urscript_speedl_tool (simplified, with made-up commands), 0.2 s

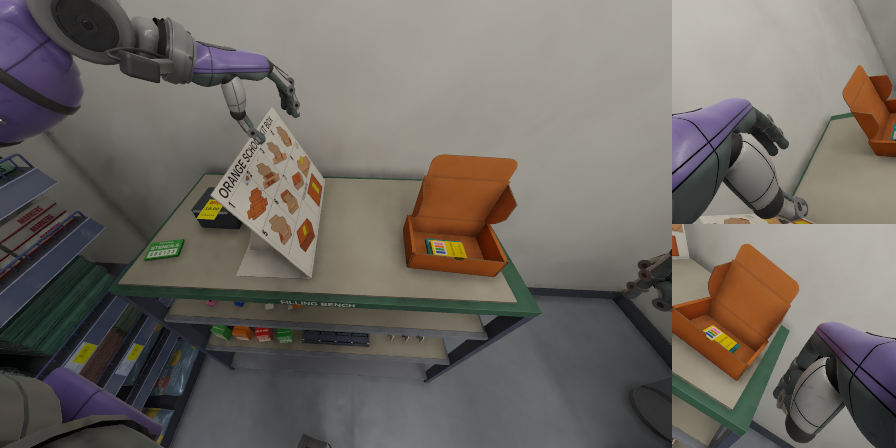R 436 304 153, 0 98 21, 0 -21 98, 0, tips 21 44 80, 17 48 125, 6 43 75, -10 40 66. L -104 157 395, 29 93 24, -71 37 -59, 60, tips 15 -9 124, 21 -84 126, 4 -84 125, -13 -85 121. Base. Head 20 46. Camera 1392, 0 72 69, 100 0 0

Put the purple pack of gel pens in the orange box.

right: speedl(in_tool([0.000, 0.000, 0.000, 0.00, 0.00, 0.00]), a=5)
right: rq_move(255)
right: set_thumb([0.000, 0.000, 0.000])
right: set_index([0.000, 0.000, 0.000])
right: set_middle([0.000, 0.000, 0.000])
right: set_ring([0.000, 0.000, 0.000])
left: speedl(in_tool([0.000, 0.000, 0.000, 0.00, 0.00, 0.00]), a=5)
left: rq_move(95)
left: set_thumb([0.000, 0.000, 0.000])
left: set_index([0.000, 0.000, 0.000])
left: set_middle([0.000, 0.000, 0.000])
left: set_ring([0.000, 0.000, 0.000])
set_base([-0.042, 0.172, -0.18])
set_head([0.00, 0.00])
